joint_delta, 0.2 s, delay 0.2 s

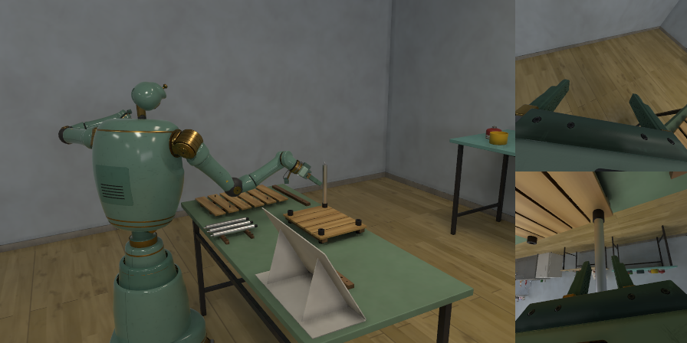R joints 41 17 35 80 -2 -78 33, 541 -669 173, 37 -69 -62, 81 57 -14, 38. L joints 78 82 -57 126 -154 85 34, 533 408 364, 77 17 -61, 20 -98 -1, 110. Torso joints 285. Base. Camera -1432 -1287 828, 87 42 -28, 42 -91 -4

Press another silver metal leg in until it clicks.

R403502438611544487366500 L500500500500500500500500 B500500500
